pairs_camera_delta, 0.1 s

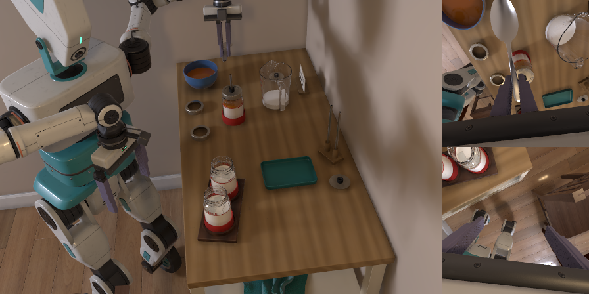R -235 107 1248, 8 73 67, -47 62 -62, 128. L 15 -336 1736, 6 91 41, 99 -2 -10, 13. Base. Camera 1163, -8 -73 -67

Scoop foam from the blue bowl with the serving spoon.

R: position x=+0 y=+0 z=+0 | L: position x=+0 y=+0 z=+0 rotation rx=+0.1 ry=+0.0 rz=-0.1 grip=-13 | base forward=+0 left=+0 turn_left=-1.3
